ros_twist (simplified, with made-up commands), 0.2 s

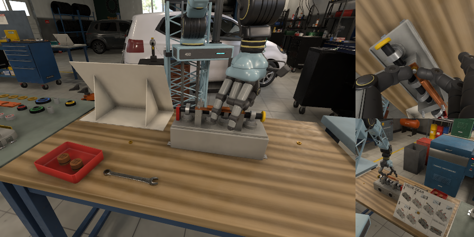R 768 -22 161, -1 2 -100, 50 -86 -3, 7, tips 0 -16 159, 30 95 176, 0 14 161, -30 96 176. Base. Camera 1221 -312 394, -87 16 -47, 18 98 0

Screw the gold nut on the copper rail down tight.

twist: {linear: {x: 0.000, y: 0.000, z: 0.000}, angular: {x: 0.00, y: 0.00, z: 0.00}}
gripper: {position: 0.000}
thumb: {thumb_x: 0.000, thumb_y: -0.016, thumb_z: 0.013}
index: {index_x: 0.000, index_y: 0.000, index_z: 0.000}
middle: {middle_x: 0.000, middle_y: 0.023, middle_z: 0.017}
ring: {ring_x: 0.000, ring_y: 0.000, ring_z: 0.000}
cmd_vel: {linear: {x: 0.000, y: 0.000}, angular: {z: 0.00}}
